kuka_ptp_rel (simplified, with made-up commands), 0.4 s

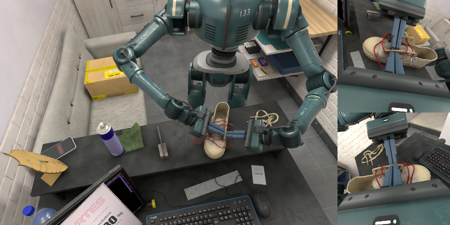R joints 78 36 -97 91 -46 34 -57, 487 18 76, 2 86 -51, 98 -11 -15, 2. L joints 52 33 -55 76 -63 74 -68, 490 54 64, -20 -86 -47, -98 14 15, 1. Torso joints 489. Base. Camera 951 -30 785, -59 -19 -79, -20 98 -9

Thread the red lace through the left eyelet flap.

R: GRIP(0.0)
L: PTP_REL {A1 -0.02, A2 -0.02, A3 -0.01, A4 0.11, A5 -0.05, A6 -0.10, A7 0.06}
L: GRIP(13.7)
